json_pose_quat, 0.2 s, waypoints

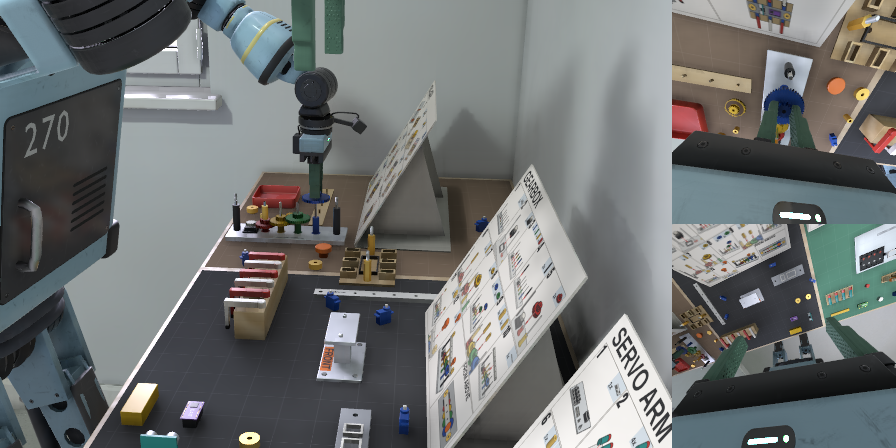R 430 -43 479, 0 0 -100, 0 -100 0, 110. L 248 603 104, -1 0 -100, 10 -100 0, 18. Base. Camera 650 -871 600, -22 91 -35, 97 24 0
{"right": {"position": [0.430, -0.043, 0.479], "rotation": [0.000, 1.000, 0.000, 0.000], "gripper": 0.110}, "left": {"position": [0.248, 0.603, 0.104], "rotation": [0.001, -0.999, -0.048, 0.004], "gripper": 0.018}, "base": [0.000, 0.000, 0.000]}

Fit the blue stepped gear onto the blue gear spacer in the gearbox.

{"right": {"position": [0.430, -0.043, 0.478]}, "left": {"position": [0.248, 0.603, 0.096], "gripper": 0.009}}
